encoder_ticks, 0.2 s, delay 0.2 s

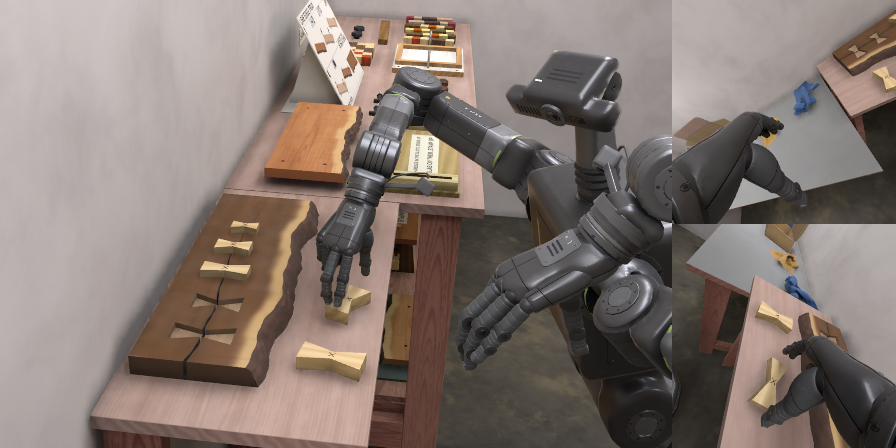R joints 125 46 -99 122 -87 53 -158, 444 -60 54, 0 0 -100, 54 84 0, 96, tips 15 -9 124, 23 102 125, 6 102 125, -10 41 66, -21 39 59. L joints 59 112 5 105 115 -97 16, 308 447 290, 0 0 -100, -100 0 0, 96, tips 15 12 123, 21 -106 124, 4 -106 125, -13 -107 122, -28 -104 102. Torso joints 145. Base. Camera 548 1131 779, -6 -89 -46, -100 5 3
3465,2566,916,3434,1057,2645,254,96,15,-9,124,23,102,125,6,102,125,-10,41,66,-21,39,59,2715,3326,2104,3243,3360,942,2228,96,15,12,123,21,-106,124,4,-106,125,-13,-107,122,-28,-104,102,145,0,0,2048

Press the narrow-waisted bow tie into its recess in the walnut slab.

3457,2567,905,3441,1038,2634,264,95,15,-7,124,23,102,126,6,101,125,-10,41,65,-21,39,59,2715,3327,2105,3242,3361,942,2228,96,15,12,123,21,-106,124,4,-106,125,-13,-107,122,-28,-104,102,145,0,0,2048
